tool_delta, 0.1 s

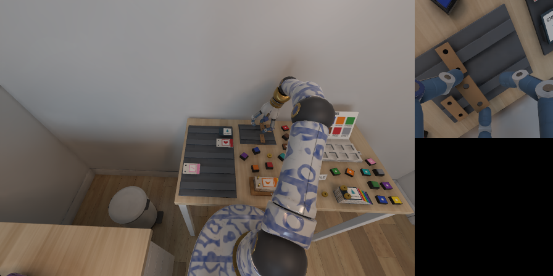R 275 675 625, -25 97 1, -46 -12 88, 54, tips 0 -37 146, 26 15 145, -32 20 146. Base. Camera 743, 0 78 62, 100 0 0

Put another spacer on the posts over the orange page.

R534465493500501501485t500504500i500500500m504494499 B500500500
